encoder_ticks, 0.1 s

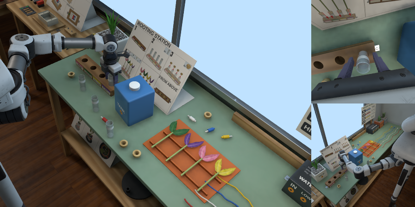R joints -64 85 98 89 94 82 154, 765 181 65, 0 0 -100, 0 -100 0, 56. Torso joints 675. Base. Camera 93 -808 1156, 49 49 -72, 75 -66 6
1323,3020,3164,3063,3123,2980,3799,56,675,0,0,2048

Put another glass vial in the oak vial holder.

1321,3026,3159,3067,3118,2985,3798,56,675,0,0,2048
